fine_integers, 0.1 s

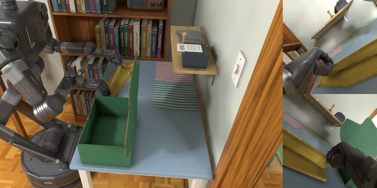R 420 -57 812, 61 -12 -79, 77 -14 62, 0, tips 18 47 122, 23 60 127, 4 52 124, -12 49 122, -28 51 109. L 467 254 825, 61 -10 -79, -78 12 -62, 0, tips 15 -43 122, 22 -55 126, 4 -53 124, -12 -49 121, -28 -51 109. Base. Camera 605 -1078 1623, 1 78 -62, 100 0 1
42047,-5652,81190,19779,16419,5662,0,1836,4739,12217,2261,6000,12707,429,5242,12436,-1239,4941,12199,-2769,5148,10912,46735,25425,82511,-17097,19912,-6915,0,1539,-4265,12233,2197,-5499,12587,374,-5312,12418,-1243,-4936,12144,-2792,-5135,10912,0,0,0

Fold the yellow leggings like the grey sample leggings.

41039,-5559,80676,19642,16294,5836,0,1716,5797,11747,2068,4498,12191,383,5027,12320,-1240,4935,12200,-2756,5192,10913,46343,25533,81653,-16990,19805,-7024,0,1670,-5339,11819,2066,-4519,12220,404,-5090,12315,-1244,-4929,12145,-2786,-5131,10913,0,-3,-1
